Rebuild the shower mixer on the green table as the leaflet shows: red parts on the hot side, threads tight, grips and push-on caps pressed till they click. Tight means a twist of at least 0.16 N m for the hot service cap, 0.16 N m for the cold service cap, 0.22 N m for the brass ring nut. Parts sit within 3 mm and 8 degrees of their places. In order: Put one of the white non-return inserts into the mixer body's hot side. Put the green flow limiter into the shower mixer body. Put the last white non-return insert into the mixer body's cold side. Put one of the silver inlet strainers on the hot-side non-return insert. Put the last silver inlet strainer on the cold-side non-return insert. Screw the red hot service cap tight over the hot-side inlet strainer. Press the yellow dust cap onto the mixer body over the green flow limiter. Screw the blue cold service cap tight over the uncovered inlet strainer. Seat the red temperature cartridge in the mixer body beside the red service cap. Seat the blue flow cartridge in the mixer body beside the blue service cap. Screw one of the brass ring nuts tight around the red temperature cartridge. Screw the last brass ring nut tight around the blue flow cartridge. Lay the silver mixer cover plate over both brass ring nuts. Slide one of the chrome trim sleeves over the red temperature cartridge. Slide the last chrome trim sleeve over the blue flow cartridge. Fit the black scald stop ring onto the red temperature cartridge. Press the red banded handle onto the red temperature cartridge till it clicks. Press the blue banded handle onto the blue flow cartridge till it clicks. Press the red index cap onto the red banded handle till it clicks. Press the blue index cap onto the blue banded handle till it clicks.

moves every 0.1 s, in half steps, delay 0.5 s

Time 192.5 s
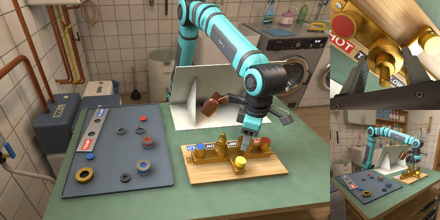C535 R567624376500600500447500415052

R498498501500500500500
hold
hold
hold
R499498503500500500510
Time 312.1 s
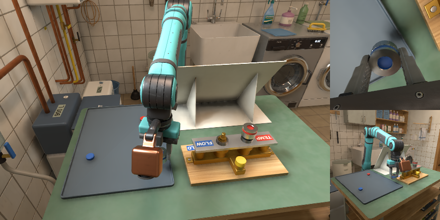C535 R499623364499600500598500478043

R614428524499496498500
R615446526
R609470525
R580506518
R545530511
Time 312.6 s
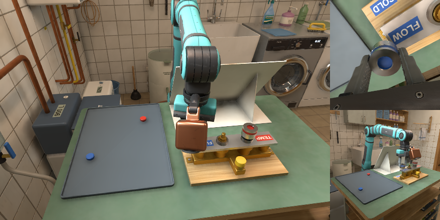C535 R523607369500600500598500481043

R516530504
R504516502
hold
hold
hold
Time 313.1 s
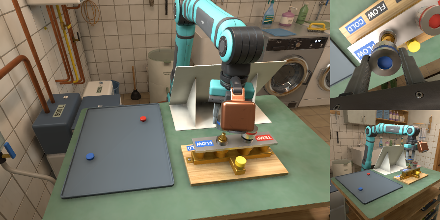C535 R546600373500600500598500483043

hold
hold
R498498501
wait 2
R498506501
R498514501
R499522503
R499524503
R499522503
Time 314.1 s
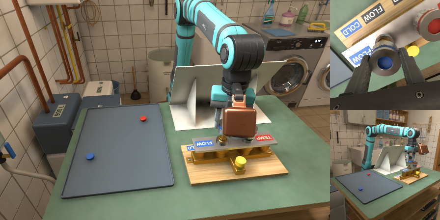C535 R547603373500600500598500482043

R498520501
R499520503
R499518503
R499516503
hold
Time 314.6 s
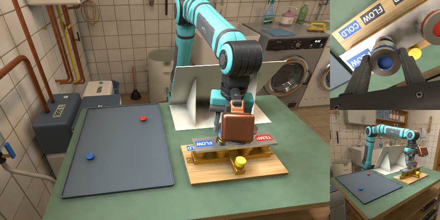C535 R546608373500600500598500482043

hold
R499504503
R499496503
R499494503
hold
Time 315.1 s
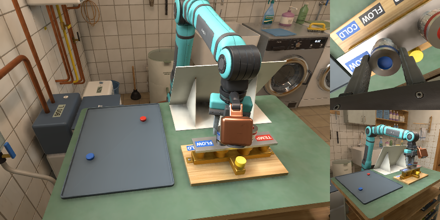C535 R546610373500600499598500482043

R499492503
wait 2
R499496503500500500510
hold
R499498503
hold
R500500500
hold
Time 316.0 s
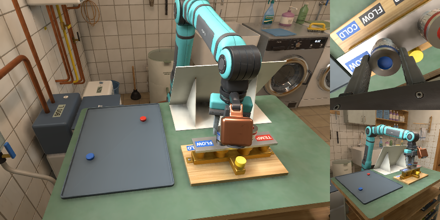C535 R546610373500600500598500482043

hold
hold
hold
R499474503
R495450503
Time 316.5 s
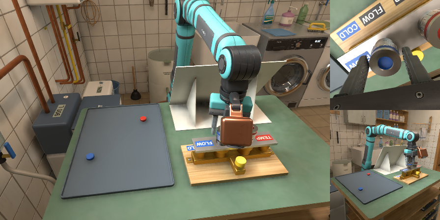C535 R546610373500600500598500482053

R473426506500496500500
R445424509500490500489
R410446513500478500500
R386474515500464500500
R374500527501454502500
R373508537501448502500
R379512554501446502500
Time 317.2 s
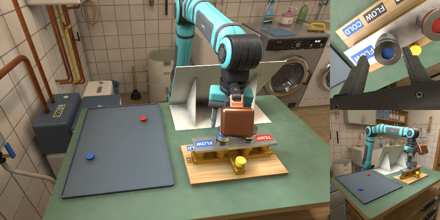C535 R544602374500600500599500484053

R387512568500446500500
R396512584500448500500
R404512593500448500500
R412512600499448503500
R417512604499450503500
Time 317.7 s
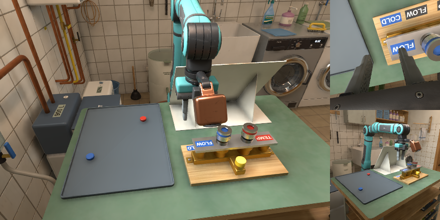C535 R519598378500600500599500514042

R422512608501460502500
R425514610500474500500
R427520609
R431530607501496502500
R439554593
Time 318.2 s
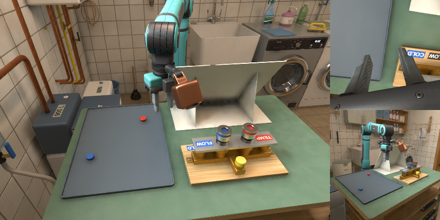C535 R499601395501600500587500549042

R453582574
R471606545
R487616521
R497600506500500500500
R501576502
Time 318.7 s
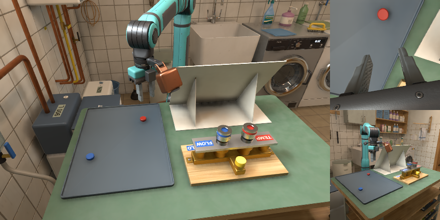C535 R481606421500600499576500565042

R502540503
hold
hold
R501498502
hold
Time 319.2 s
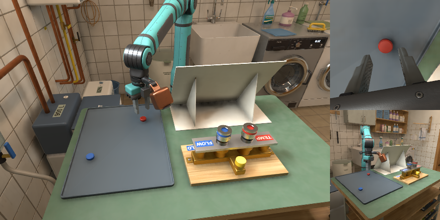C535 R475629428500600500576500565042

R500500500
R501510502
R501522502
R501528502
R500526500
R501516502
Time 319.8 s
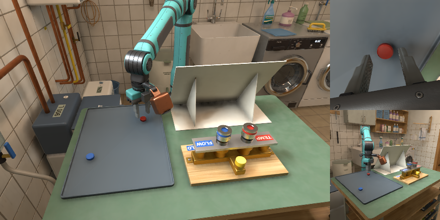C535 R476633428500600500576500565042

R501508502
hold
hold
R501498502500500500472
hold
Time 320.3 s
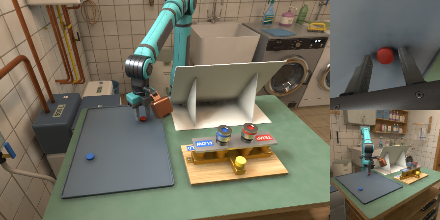C535 R476637428500600500576500565042

hold
hold
hold
hold
hold
hold
